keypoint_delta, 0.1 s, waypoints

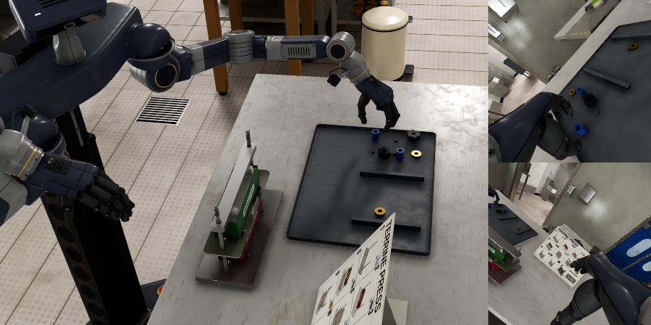R -331 760 814, 20 98 -2, 97 -20 -13, 96, tips 15 -12 123, 21 106 124, 4 106 125, -13 107 122, -28 104 102. L 262 1085 1435, 0 100 0, -85 0 53, 52, tips 15 -14 124, 24 -81 125, 6 -80 125, -10 -40 66, -22 -39 60. Base. Camera 1151, -6 64 77, 100 10 0

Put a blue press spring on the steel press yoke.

R500500500 L500500500507499496491499506t500495500i500505500m500505500r500500500l501501500 B501500499
